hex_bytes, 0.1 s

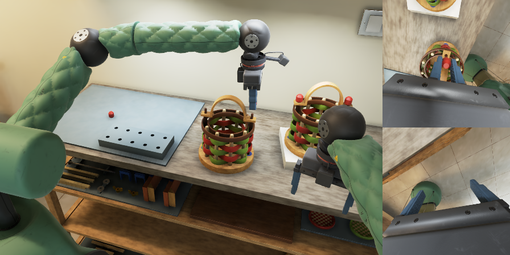R 301 580 540, 0 100 0, 85 0 -53, 110. L 183 496 850, 9 100 -2, -23 0 -97, 20. Camera 718, -1 57 82, 100 1 0

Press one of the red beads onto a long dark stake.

800800800800800800000808801820800800800FF9
